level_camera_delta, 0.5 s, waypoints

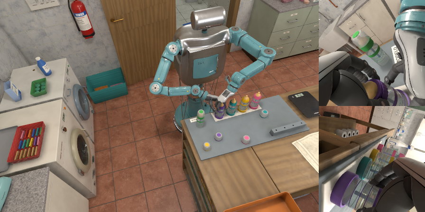R 320 1128 873, 35 47 -81, 91 3 41, 43, tips 15 18 124, 19 77 126, 3 76 125. L 320 1075 870, 0 100 1, 78 -1 62, 36, tips 19 -21 124, 27 -70 125, 4 -73 125. Base. Camera 2063, -7 76 64, 100 9 0

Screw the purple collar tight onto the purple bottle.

R501500500500499499485t505547480i501466489m501481494 L501500500499590501475t499455480i493529488m501518493 B500500500
